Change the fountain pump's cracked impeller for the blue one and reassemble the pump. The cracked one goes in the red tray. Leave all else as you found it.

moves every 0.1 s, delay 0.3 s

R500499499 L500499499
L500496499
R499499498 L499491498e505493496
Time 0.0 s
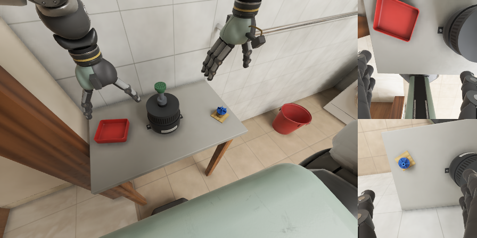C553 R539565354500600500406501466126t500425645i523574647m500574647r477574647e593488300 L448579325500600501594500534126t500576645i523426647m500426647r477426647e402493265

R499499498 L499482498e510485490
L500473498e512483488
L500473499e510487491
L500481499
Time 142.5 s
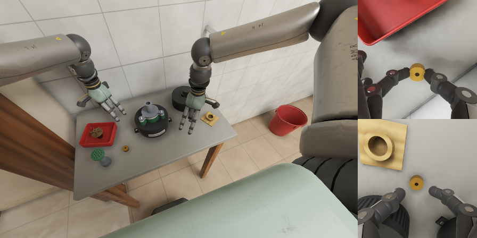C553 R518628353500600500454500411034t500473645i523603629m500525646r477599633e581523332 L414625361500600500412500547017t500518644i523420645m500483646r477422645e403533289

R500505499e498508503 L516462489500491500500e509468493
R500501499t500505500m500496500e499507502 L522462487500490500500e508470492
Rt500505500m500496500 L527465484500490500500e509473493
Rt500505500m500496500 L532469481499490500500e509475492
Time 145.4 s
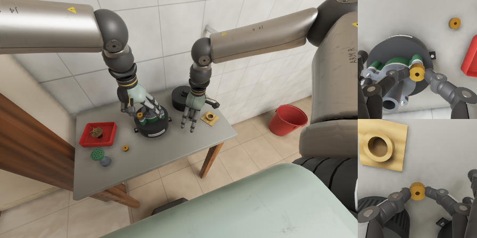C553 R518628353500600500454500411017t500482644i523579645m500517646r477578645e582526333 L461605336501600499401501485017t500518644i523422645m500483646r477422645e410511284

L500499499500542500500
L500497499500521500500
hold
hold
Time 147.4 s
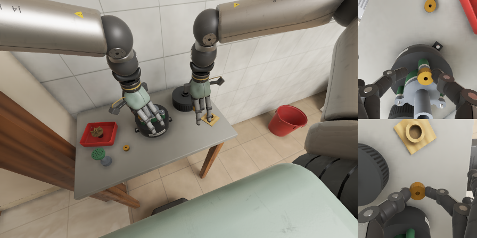C553 R518609351500600500535500406017t500482644i523579645m500517646r477578645e584514328 L466606336500600501420500560035t500531646i523409638m500478646r477410639e417505284

R497491495500489500500 L490499463i500497497r500495496e481493487
R498496498500496500500 L515498474m500507499
R501500500 L531499502i500493494r500498498
L529500526t500501500m500501500
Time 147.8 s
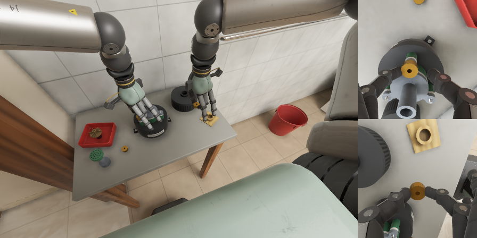C553 R518603349500600500559500419017t500482644i523579645m500517646r477578645e583510324 L457606336500600500421500561035t500524645i523403634m500471648r477401632e410506281

L510500535i500496496
L487501524t500492498r500497497
L470499497t500496499
L470499471e470493483
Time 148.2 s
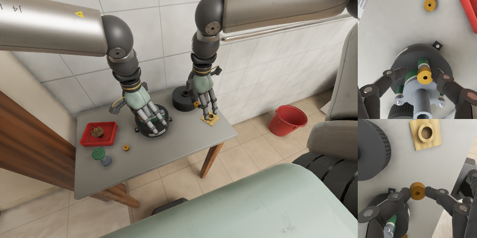C553 R518602349500600500562500422017t500482644i523579645m500517646r477578645e585510325 L465605336500600501420499560035t500531646i523399631m500478647r477399631e417505284

L490499463
L515499473m500508498
L531499501m500502499
R502500501500500500500 L529500526
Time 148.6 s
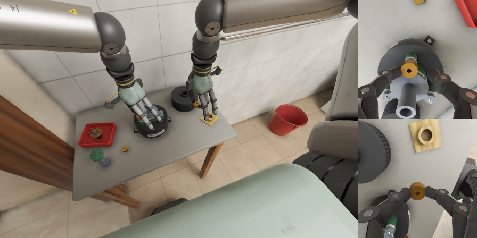C553 R518602349499600500562500421017t500482644i523579645m500517646r477578645e584510324 L457606336500600500421500561035t500524645i523398629m500471648r477400631e411505281

L510500535t500498500
L486501524t500492499
L470499497t500496499
L471498471t500499499e470492483
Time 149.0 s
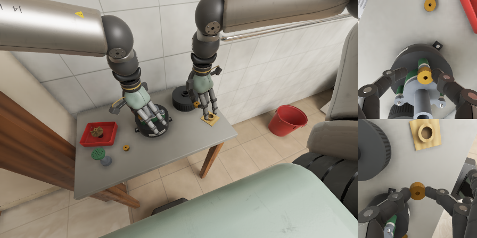C553 R518602349500600500562500422017t500482644i523579645m500517646r477578645e585510325 L465606336500600501420499560035t500531646i523398629m500478646r477400631e417505284

L491499463
L515499473m500508499
L530500502m500503500
L529500527m500501500
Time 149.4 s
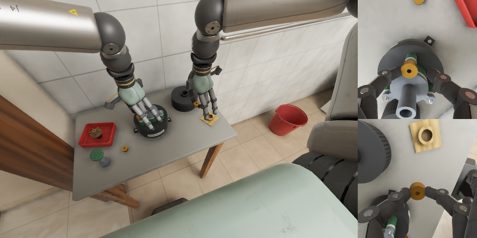C553 R518602349500600500562500422017t500482644i523579645m500517646r477578645e584510324 L457606336500600500421500561035t500524645i523398629m500471647r477400631e411505281

L510499535t500498500
L486501523t500492499
L470499496t500496500e482497492
L470498471t500498500e470492483
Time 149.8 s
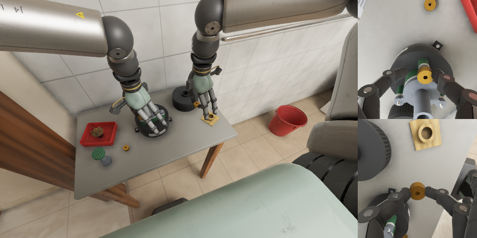C553 R518602349500600500562500422017t500482644i523579645m500517646r477578645e585510325 L466606336500600501420499560035t500531646i523398629m500478646r477400631e417505284

L491499464
L515499473m500508498
L530499501m500503500
L529500525m500501500
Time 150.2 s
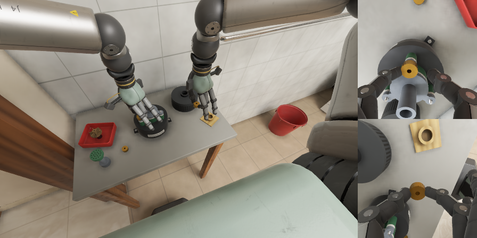C553 R518602349499600500562500422017t500482644i523579645m500517646r477578645e584510324 L457606336500600500421500561035t500524645i523398629m500471648r477400631e411505281

L516500528
L499501515t500492499
L491499504
L494498499t500498500
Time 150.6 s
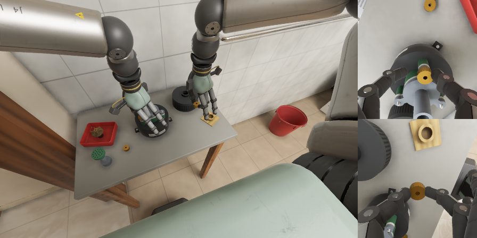C553 R518602349500600500562500422017t500482644i523579645m500517646r477578645e585510325 L465606336500600501420499560035t500531646i523398629m500478647r477400631e417505284

hold
hold
Lt500501500
hold
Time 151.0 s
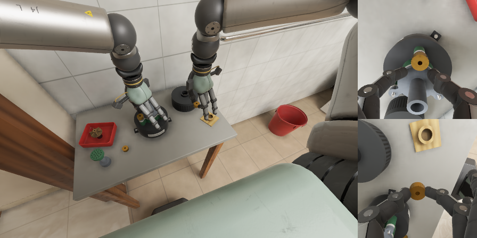C553 R518602349500600500562500422017t500482644i523579645m500517646r477578645e584510325 L464606340500600500421500561028t500524645i523398629m500478647r477399631e418506284

R500499498
R500499498
hold
hold
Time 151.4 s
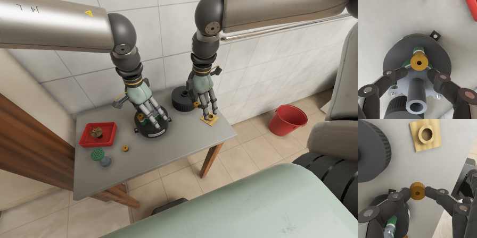C553 R518602349500600500562500422017t500482644i523579645m500517646r477578645e584510325 L464606340500600500421500561028t500524645i523398629m500478647r477399631e418506284

L494500505
L487500508
L478500491e486496492
L476499471
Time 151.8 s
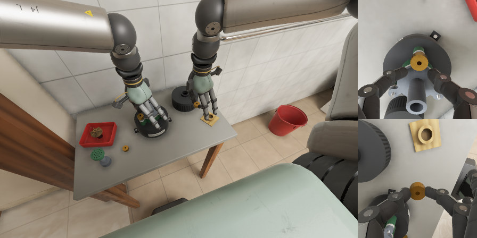C553 R518602349500600500562500422017t500482644i523579645m500517646r477578645e584510325 L464606340500600500421500561029t500524645i523398629m500478647r477399631e418506284

L491499463
L515499473m500508499
L529499501
L529500526m500501500
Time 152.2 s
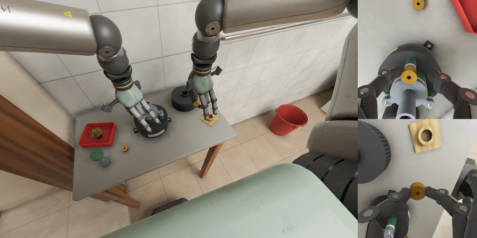C553 R518602349499600500562500422017t500482644i523579645m500517646r477578645e584510324 L456606334500600500420500560033t500524645i523398629m500473647r477399631e411505281

L510499534
L486500523t500492498
L469499497t500496499
L471499471e471492483
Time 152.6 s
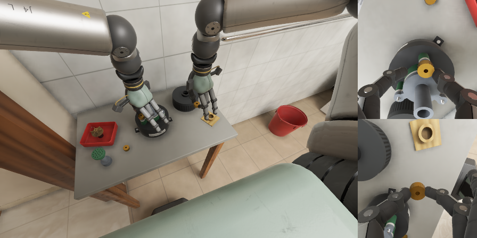C553 R518602349500600500562500422017t500482644i523579645m500517646r477578645e585510325 L467606338500600500420500561033t500529646i523398629m500478647r477399631e417505284

L491499464
L515499474m500508498
L530499502m500502499
L529500526
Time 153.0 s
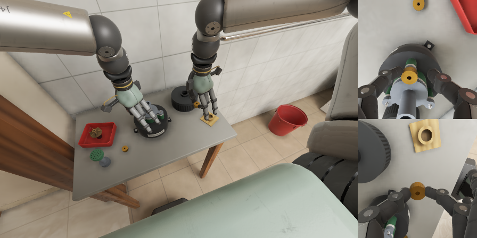C553 R518602349500600500562500422017t500482644i523579645m500517646r477578645e584510324 L456606334500600500420500560032t500524645i523398629m500474648r477399631e411505281

L510499534
L486501523t500492499
L470499497t500497499
L471498471t500499500e471493484
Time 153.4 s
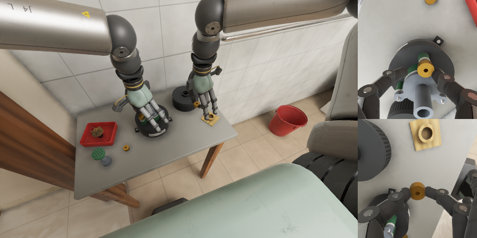C553 R518602349500600500562500422017t500482644i523579645m500517646r477578645e585510325 L467606338500600500420500561033t500529646i523398629m500478646r477399631e417505284

L491499464e482492487
L515499473m500508499
L530499501m500503500
L529499526m500501500
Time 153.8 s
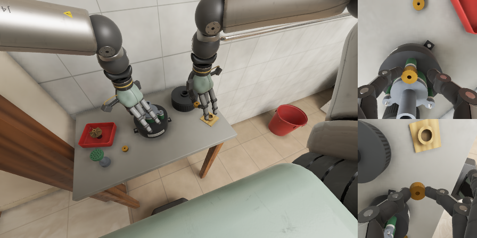C553 R518602349500600500562500422017t500482644i523579645m500517646r477578645e584510324 L456606334500600500420500560032t500524645i523398629m500474647r477399631e411505281

L510500534
L486501524t500492498
L469499497t500496499
L470498471
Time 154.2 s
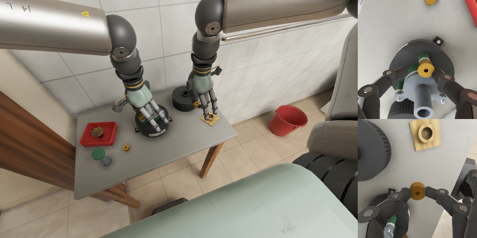C553 R518602349500600500562500422017t500482644i523579645m500517646r477578645e585510325 L467606338500600500420500561034t500529646i523398629m500478647r477399631e417505283

L492499464e483492488
L516499473m500508498
L524500494m500502500
L518500512
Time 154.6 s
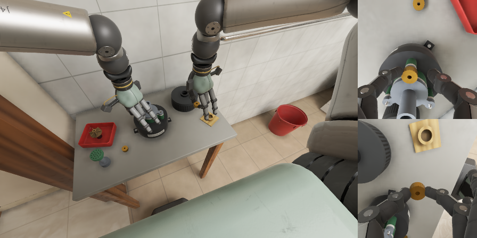C553 R518602349500600500562500422017t500482644i523579645m500517646r477578645e584510324 L456606334500600500420500560032t500524645i523398629m500474647r477399631e411505281

L516499519
L519500519
L504500522500502499500t500492499
L481499521t500491499
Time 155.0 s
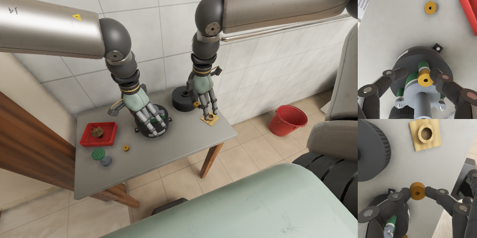C553 R518602349500600500562500422017t500482644i523579645m500517646r477578645e585510325 L463606334499600500420499560034t500529646i523398629m500477647r477399631e415504282

L475499505t500496499
L481499486t500499500
L484499480
L480500476t500501500
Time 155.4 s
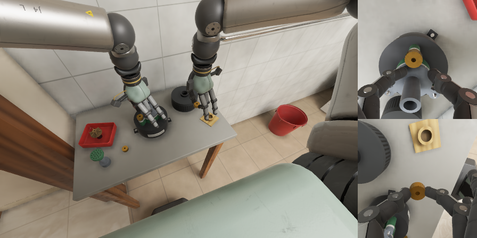C553 R518603349499600500562500422017t500482644i523579645m500517646r477578645e584510324 L461606342500600500421500561029t500524645i523398629m500477647r477399631e418506284

L491499480m500508498e492495493
L508499487m500508498
L516500500m500502499
L515500510
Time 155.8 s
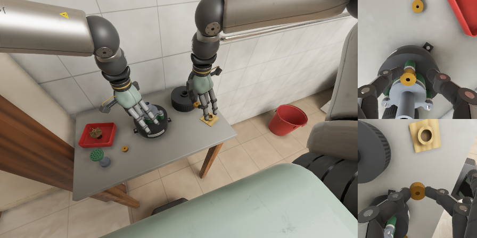C553 R518602349500600500562500422017t500482644i523579645m500517646r477578645e584510325 L455606335500600500420500560031t500523645i523398629m500474647r477399631e410505280

L509500508
L503499502
hold
hold
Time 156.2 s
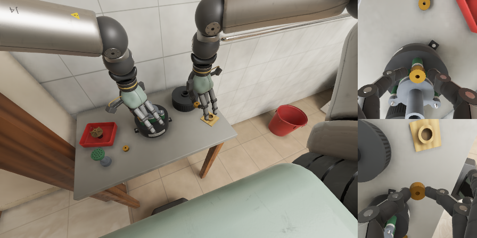C553 R518603349500600500562500422017t500482644i523579645m500517646r477578645e584510325 L461607336500600500421500561028t500524645i523398629m500478646r477399631e414505282

hold
hold
R495499498 L500494499t500503500m500497500
R488497497 L499489498500501500500
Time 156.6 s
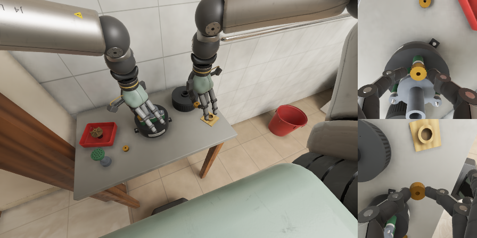C553 R518602349500600500562500422017t500482644i523579645m500517646r477578645e584510325 L462606336500600500421500561028t500524645i523398629m500478646r477399631e415505282

R477495496e476494505 L495490494500508500500
R467494495e468492506 L490498488500515500500
R459494494e462493507 L483511481500518500500
R454495494 L478523475500518499500
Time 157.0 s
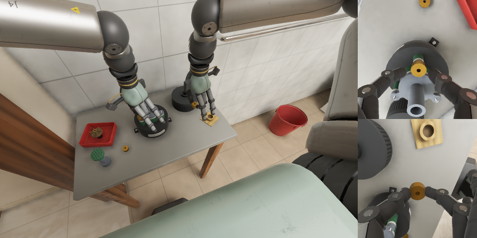C553 R515602349500600500562500421017t500482644i523579645m500517646r477578645e582510325 L461604336500600500422500562032t500526645i523398629m500476646r477399631e415504281

R453497494 L476531472500518499500
R455499494 L476534471500519500500e478509494
R463503494 L477534472500519500500e480511495
R473506495 L480530475500518500500e476520498
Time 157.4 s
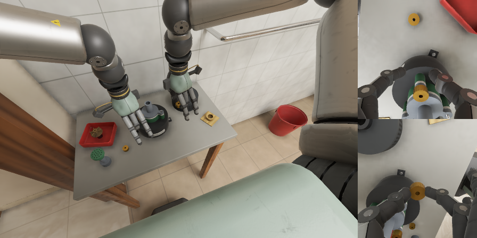C553 R497600347500600500562500422017t500482644i523579645m500517646r477578645e567507328 L454610328500600500441500581034t500527645i523398629m500475646r477399631e408503278

R484508497 L486523481500518500500e479519499
R493508499 L491515488500517500500e486515500
R499504499 L496506494500511500500e492509500
R501501499
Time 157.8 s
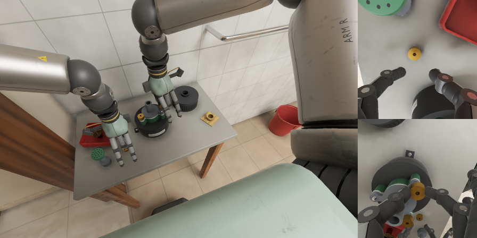C553 R483602345500600500562500422017t500482644i523579645m500517646r477578645e552507330 L445624317500600500466500594034t500527645i523398629m500475646r477399631e399508276

hold
hold
hold
hold
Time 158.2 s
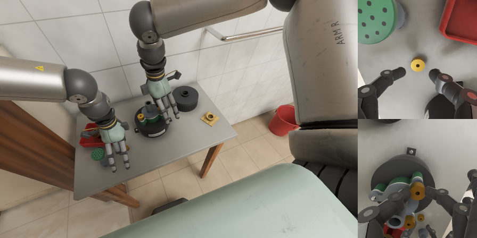C553 R482604345500600501562500421017t500482644i523579645m500517646r477578645e550508330 L443627315500600500479500598034t500527645i523398629m500475646r477399631e394512275

hold
L501499500
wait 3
R500501499
R500504499
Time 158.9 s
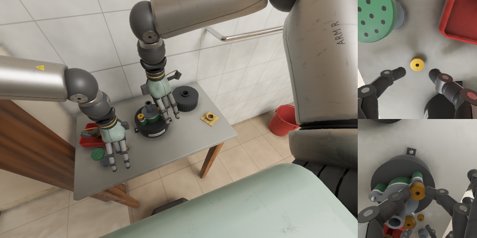C553 R482604345500600501562500422017t500482644i523579645m500517646r477578645e550509330 L443627315500600500478500598034t500527645i523398629m500475646r477399631e395512275

R500505499
R500504499499503500500
R501502499500522500500
R501500499500542500500
R500499499500552500500e499501500
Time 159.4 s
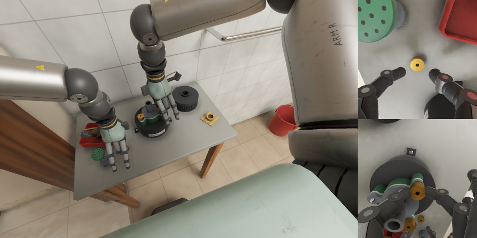C553 R482605346500600501562500421017t500482644i523579645m500517646r477578645e550509331 L443627315500600500478500598034t500527645i523398629m500475646r477399631e395512275

R500499499500550500500
R500497499501532500500e499499500
hold
R500497499
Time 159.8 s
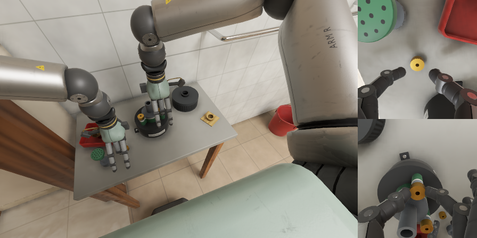C553 R482606345500600499515499401017t500482644i523579645m500517646r477578645e550511332 L443627315500600500478500598034t500527645i523398629m500475646r477399631e395512275

hold
hold
R501498499t500513495i500499500m500480491 L500504498
R501499498t500504499m500493498 L500509498
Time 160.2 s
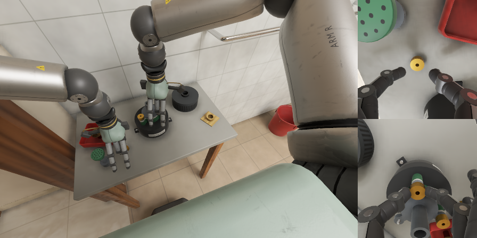C553 R482606345500600500487500401017t500482645i523579645m500517646r477578645e550511332 L443627315500600500478500598034t500527645i523398629m500475646r477399631e395513275

R501500498t500499500i500501500m500501500 L500514498
Ri500501500 L500515499t500498500m500501500r500498498
Rm500501500 L501511499t500495500m500504500
R502500498t500500499m500501500 L501505499501500500500
R509499497t500498500m500503500 Lt500495500m500504500r500498498
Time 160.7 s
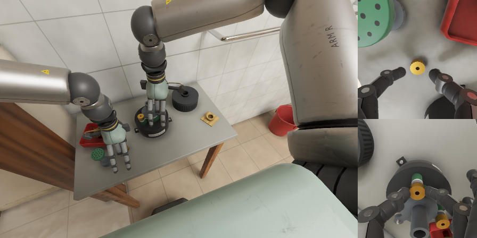C553 R482606345500600500487500401019t500481645i523578645m500518646r477578645e551511332 L443631315500600500478500598034t500527645i523398629m500475646r477399631e395515277

R516499498t500497500m500503500 L500500499t500495500m500504500
R516499506t500497500 Lt500495500m500504500
R507500513i500509495r500510495 Lt500495500m500504500
R483500512i500516490m500501500r500516491 Lt500497499m500504499r500498498
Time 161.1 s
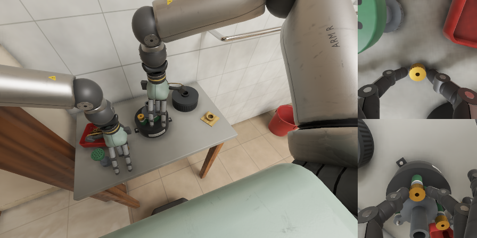C553 R483606345500600500487500401023t500479645i523579645m500519647r477578645e552511332 L443634315500600500478500598026t500523645i523398629m500479646r477399631e395517278

R464500505i500517489r500519488 Lt500491497i500503503m500514495r500501500
R465499488i500513491 Lt500485493i500505504m500524489r500503503
R486500472m500490498r500508494e490498498 L499499499t500483493i500506505m500527488r500505504
R517499474i500505496m500496499r500505496e518496499 L501493499t500482492i500506505r500506504
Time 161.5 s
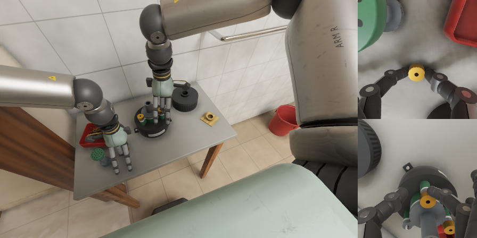C553 R485606349501600499487499401032t500476645i523586641m500525647r477585642e552512332 L443634315500600500478500598021t500519645i523398629m500480647r477400631e394517278

R538498489i500504497m500499500r500504497e536498500 L502487498t500483493i500506505r500506504
R537499510e528501501 L502484499i500507505r500507504
R517499524499501500500t500509498i500502498 L502484499i500507504r500507504
R484499523r500501499 L500490500i500507504r500507504
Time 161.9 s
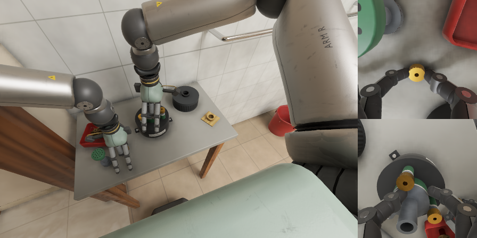C553 R479606342499600501488501401032t500473646i523598633m500522646r477599632e549511331 L444633315500600500478500598018t500518644i523403634m500482646r477406636e396516278

R462501510t500502500i500501499 Li500507504r500507504
R464500488 L498500500i500507504r500507504
R486500472i500503498m500491498 Li500507504
R518499474i500504497 Li500507503r500504502
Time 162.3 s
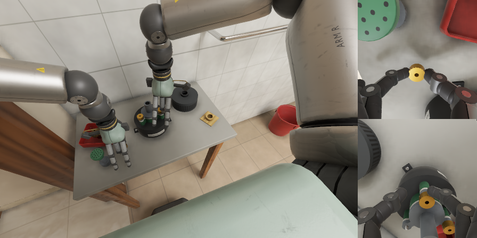C553 R484606349500600499487499401031t500475645i523600632m500524647r477602630e551512332 L443628315500600500478500598018t500518644i523411639m500482646r477414641e393513276

R539498488i500502498m500499500e536497500
R538500510t500503499e527499500
R517499524t500509498e507502501
R484499524i500502498e478504502
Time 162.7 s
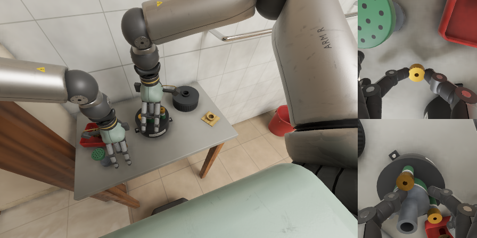C553 R479606342499600501487500401032t500473646i523601630m500522646r477602629e550512332 L443628315500600500478500598018t500518644i523419643m500482646r477420645e395513275

R462501510t500502500e460503500
R464500488
R485500473i500503497m500491498
R517499474
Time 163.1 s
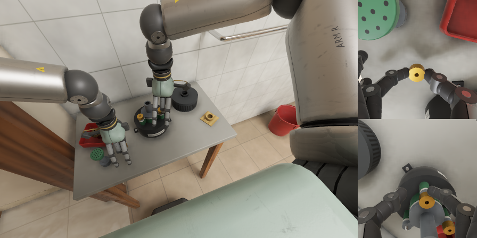C553 R484606349500600499487499401031t500476645i523600631m500524647r477602629e552512332 L443628315500600500478500598018t500518644i523422644m500482646r477421645e393513276

R540498488m500499500
R538500510t500502499
R517499524t500509497
R484499523t500504499
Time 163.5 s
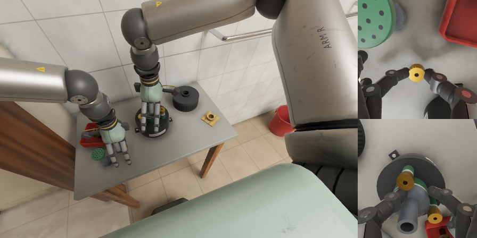C553 R479606342499600501487500401031t500474646i523600631m500522646r477602629e549512332 L443628315500600500478500598018t500518644i523422644m500482646r477421645e395513275

R462501510
R464500488
R484500472m500490498e489497498
R517499473m500496499
